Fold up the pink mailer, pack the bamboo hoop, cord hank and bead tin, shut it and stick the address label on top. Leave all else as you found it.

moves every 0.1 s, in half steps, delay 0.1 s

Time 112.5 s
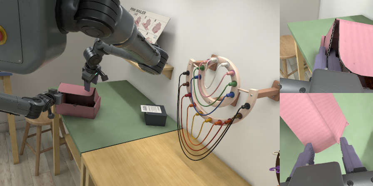C525 R449634537491591541538465586052e520566466 L407656547509524597600501491006e351607435

R426518516484454483500
R451530512491470489500
R479534507495486493500
R494520502
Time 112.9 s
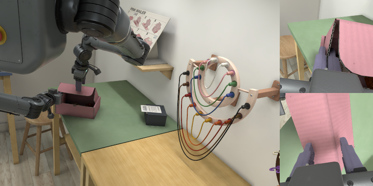C525 R436639540491596528508473596052e503564478 L407656548509524597600501491006e351607435

hold
hold
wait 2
L501500497500500500510
L502500499500500500508
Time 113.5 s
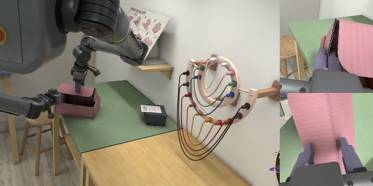C525 R435641540491596528507473596052e501564478 L407656547509524597600501491006e351607435

hold
L500500500
L499500498
L496492465e481502480
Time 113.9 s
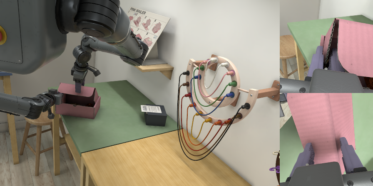C525 R436641540491596528507473596052e501564478 L408656547509524597600501491014e351607435

L492482425e460502452
L481488436492508497500
L475498478484518494500
L471500508481522491500
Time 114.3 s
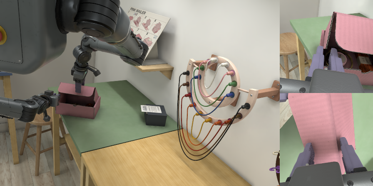C525 R436641540491596528507473596052e501564478 L406654536511527596599499488014e342607428

L472502510479522492500
R500500500 L472504505477524492500
L473504507477524492500
L481504532482518493500
